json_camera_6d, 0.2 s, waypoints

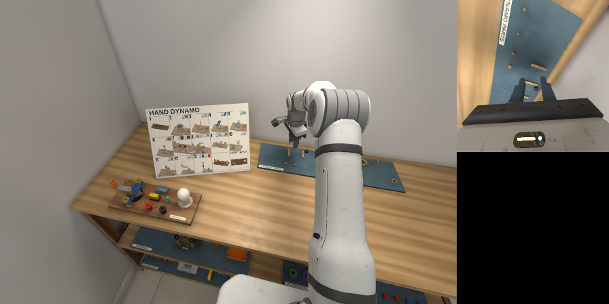R 295 -43 935, 16 65 74, -24 -70 67, 31. Base. Camera 730, 0 -71 -71
{"arm": {"position": [0.295, -0.043, 0.935], "rotation": [-0.957, 0.287, -0.042, -0.240, -0.703, 0.670], "gripper": 0.031}, "base": [0.000, 0.000, 0.000]}

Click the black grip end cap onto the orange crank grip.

{"arm": {"position": [0.348, -0.044, 0.958], "rotation": [-0.928, 0.362, -0.086, -0.324, -0.674, 0.664], "gripper": 0.031}, "base": [0.000, 0.000, 0.000]}
